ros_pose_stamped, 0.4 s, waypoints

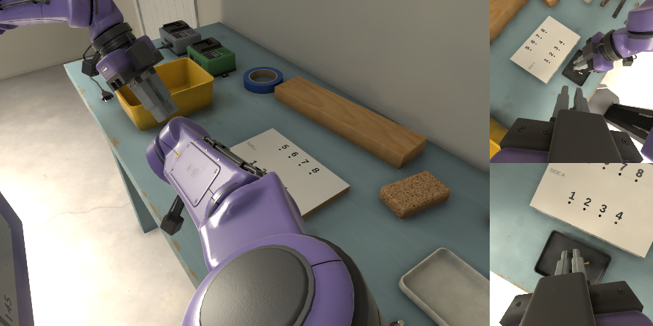R 451 58 846, 34 29 -89, 65 -76 0, 9. L 411 173 989, 29 -50 -82, -87 -50 0, 14. Camera 282 -367 1332, 35 66 -66, 87 -50 -4
right_pose: {position: {x: 0.4513, y: 0.0582, z: 0.8458}, orientation: {x: -0.912, y: -0.338, z: -0.218, w: 0.079}}
right_gripper: {position: 0.0091}
left_pose: {position: {x: 0.4108, y: 0.1725, z: 0.9894}, orientation: {x: 0.825, y: -0.477, z: 0.261, w: 0.151}}
left_gripper: {position: 0.0139}

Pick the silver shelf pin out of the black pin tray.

right_pose: {position: {x: 0.4514, y: 0.0585, z: 0.8389}, orientation: {x: -0.912, y: -0.338, z: -0.219, w: 0.079}}
right_gripper: {position: 0.0095}
left_pose: {position: {x: 0.4106, y: 0.1723, z: 0.9891}, orientation: {x: 0.825, y: -0.477, z: 0.261, w: 0.151}}
